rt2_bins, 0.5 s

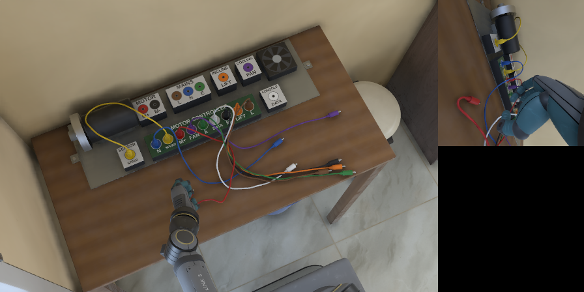R 464 184 85, 19 -50 -85, 98 4 19, 10, tips 15 23 91, 15 56 91, 5 36 63. Base. Camera 90 265 1424, 32 -13 -94, -41 -91 -1

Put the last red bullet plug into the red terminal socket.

0 134 133 120 105 148 190 222 128 128 128 128 128 128 128 128 128 128 128 128
